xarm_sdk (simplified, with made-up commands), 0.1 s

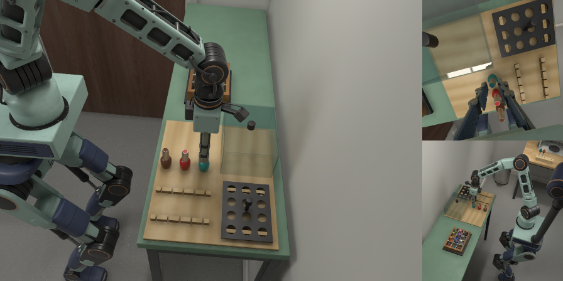R 485 -76 89, 1 0 -100, 0 -100 0, 27. Camera 482 -634 779, 2 65 -76, 100 5 7
arm.set_servo_cartesian([485.5, -75.8, 89.2, -179.7, -0.3, 0.2])
arm.set_gripper_position(169)

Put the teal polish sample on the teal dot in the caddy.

arm.set_servo_cartesian([485.5, -75.8, 82.3, -179.8, -0.4, 0.2])
